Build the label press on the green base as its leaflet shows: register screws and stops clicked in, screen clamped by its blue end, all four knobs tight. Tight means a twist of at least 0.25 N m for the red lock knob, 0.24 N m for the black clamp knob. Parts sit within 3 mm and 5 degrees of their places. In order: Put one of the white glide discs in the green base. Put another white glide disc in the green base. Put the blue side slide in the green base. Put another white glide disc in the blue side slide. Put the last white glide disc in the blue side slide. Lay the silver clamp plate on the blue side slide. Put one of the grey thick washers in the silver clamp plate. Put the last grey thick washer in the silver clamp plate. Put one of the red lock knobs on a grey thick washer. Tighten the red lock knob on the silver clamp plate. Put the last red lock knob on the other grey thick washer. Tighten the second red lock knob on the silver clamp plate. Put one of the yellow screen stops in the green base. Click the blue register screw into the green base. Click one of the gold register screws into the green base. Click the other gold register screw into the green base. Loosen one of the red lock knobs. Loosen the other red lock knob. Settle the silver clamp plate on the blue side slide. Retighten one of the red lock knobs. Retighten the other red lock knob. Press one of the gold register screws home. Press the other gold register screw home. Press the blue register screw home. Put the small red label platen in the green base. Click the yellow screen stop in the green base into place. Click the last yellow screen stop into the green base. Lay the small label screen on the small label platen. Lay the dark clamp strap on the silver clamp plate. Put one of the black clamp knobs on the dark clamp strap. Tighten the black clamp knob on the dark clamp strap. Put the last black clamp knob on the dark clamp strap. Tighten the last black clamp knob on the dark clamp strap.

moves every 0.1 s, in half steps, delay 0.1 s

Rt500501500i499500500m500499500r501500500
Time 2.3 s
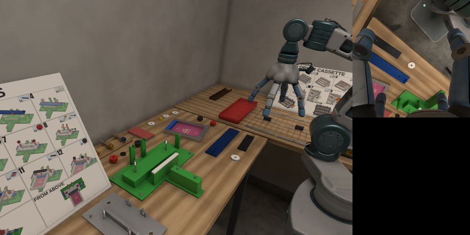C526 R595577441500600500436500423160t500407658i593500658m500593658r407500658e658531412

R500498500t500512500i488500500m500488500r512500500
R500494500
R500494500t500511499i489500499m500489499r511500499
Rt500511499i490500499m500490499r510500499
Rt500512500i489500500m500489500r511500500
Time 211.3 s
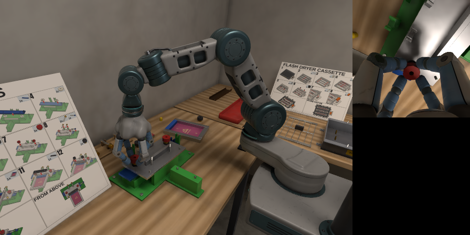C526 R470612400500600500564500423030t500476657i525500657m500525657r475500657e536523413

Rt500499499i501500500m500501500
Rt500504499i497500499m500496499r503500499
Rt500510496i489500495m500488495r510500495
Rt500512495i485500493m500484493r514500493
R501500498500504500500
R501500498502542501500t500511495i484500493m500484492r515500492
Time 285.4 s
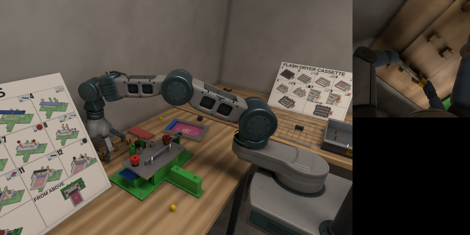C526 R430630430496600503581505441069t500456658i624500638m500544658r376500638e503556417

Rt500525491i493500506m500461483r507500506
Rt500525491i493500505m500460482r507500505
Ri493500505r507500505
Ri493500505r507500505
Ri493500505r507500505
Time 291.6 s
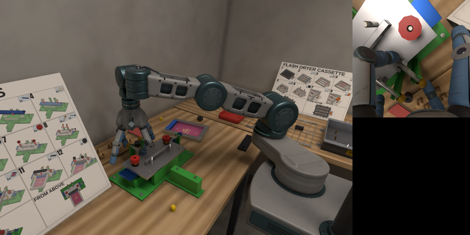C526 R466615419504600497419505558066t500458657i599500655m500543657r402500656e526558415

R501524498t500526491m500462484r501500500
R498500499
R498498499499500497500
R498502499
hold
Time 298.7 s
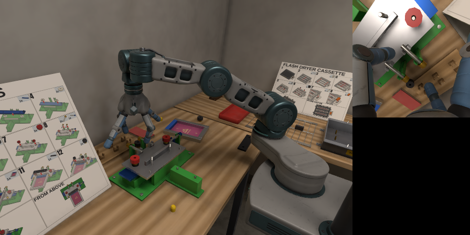C526 R467603424501600499419501559084t500448657i624500639m500551657r376500638e529547417

R508484532502500501500
R506492520
hold
hold
hold
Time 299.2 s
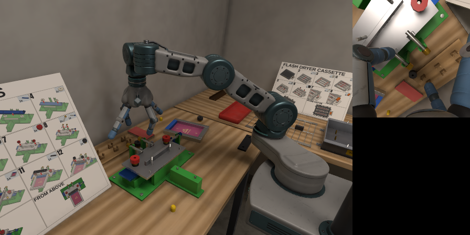C526 R469599430500600500419500559084t500448657i624500639m500551657r376500638e531543420

Rt500498501i499500501m500502501r501500501
Rt500488503i492500507m500513503r508500507
Rt500474503i481500513m500527503r519500513
Rt500467500i474500516m500532500r526500516
Rt500472497i478500512m500530497r523500512
Rr514500507
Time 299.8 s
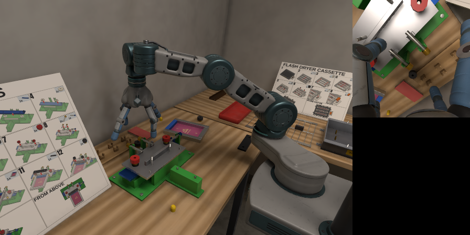C526 R469599430500600500419500559134t500423661i607500651m500575661r393500651e531543420

Ri494500503r506500503
hold
hold
Ri501500499r499500499
Ri509500495r490500495
Ri518500490r485500492
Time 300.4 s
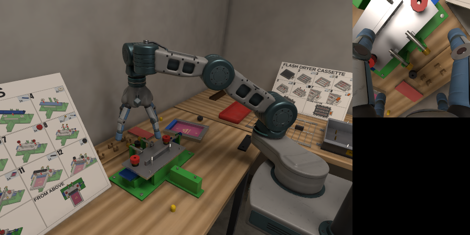C526 R469599430500600500419500559160t500407658i594500657m500593658r406500657e531543420

Ri520500488r479500488
Ri520500486r483500489
Ri515500489r487500491
Rr490500492
Ri504500497
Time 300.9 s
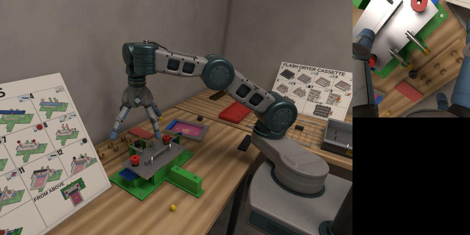C526 R469599430500600500419500559160t500407658i620500641m500593658r382500644e531543420

Ri501500499
Rt500512500m500488500
hold
Rt500510499m500489499
Rt500510499m500490499
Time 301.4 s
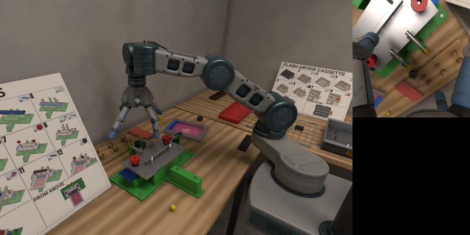C526 R469599430500600500419500559149t500417658i624500638m500585658r376500639e531543420

Rt500511500m500489500
Rt500512500m500488500
Rt500512500m500488500
Rt500512500m500488500
Rt500512500m500488500
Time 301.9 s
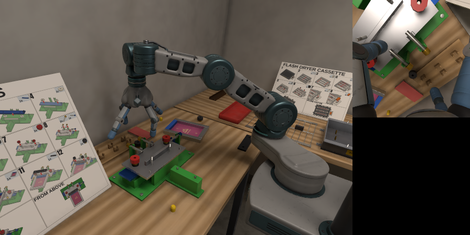C526 R469599430500600500419500559115t500434657i624500638m500568657r376500639e531543420

Rt500505500m500489500
Rt500505500m500495500
Rt500501500m500499500
Rt500507499i498500502m500491499r501500501
Rt500501500i501500500m500499500r500500499
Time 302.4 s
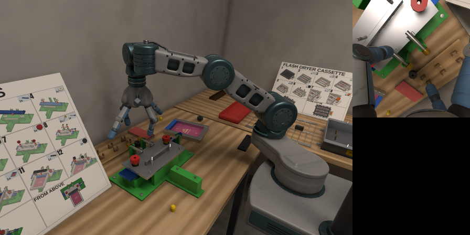C526 R469599430500600500419500559092t500445658i624500638m500556658r376500639e531543420

Rt500507499i498500502m500489499r501500501
Rt500498500i501500499m500502500r499500499
hold
hold
hold
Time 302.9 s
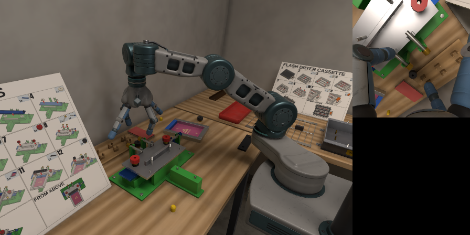C526 R469599430500600500419500559085t500448657i624500638m500551657r376500638e531543420

hold
R498500503
R497502505503500499500e505494503
R494502506506500499500e508490503
R491504503507498497500e511488505
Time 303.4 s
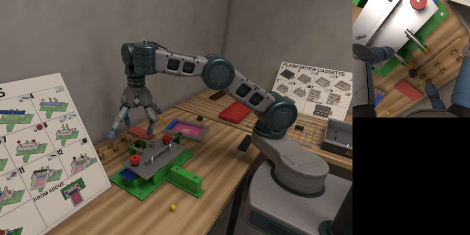C526 R468600431501600501419500559088t500447657i624500638m500554657r376500638e531543421

R487506501506498499500e510486507
R487508494504500500500e515484507
R488508485503500502500e515478507
R492510476501498503500e517480506
R495510468495498504500e518486512
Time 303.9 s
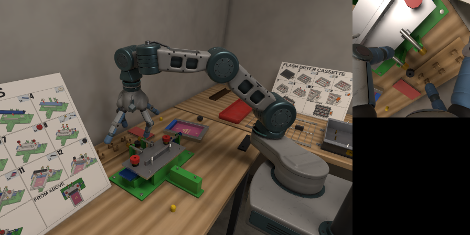C526 R465602429502600506419498558088t500447657i624500638m500554657r376500638e534538422

R502510463e518488512
R506508466492500502500e517490511
R508508469492500502500e515490510
R506506480493500500500
R504498491
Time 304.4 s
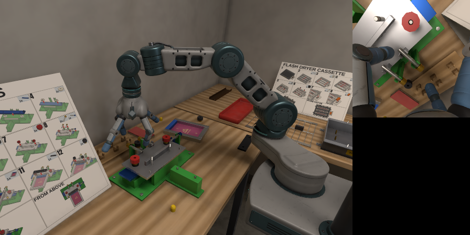C526 R466605420500600502419499558088t500447657i624500638m500554657r376500638e538534423

R504500498497500501500
hold
hold
hold
R497500501496500495500
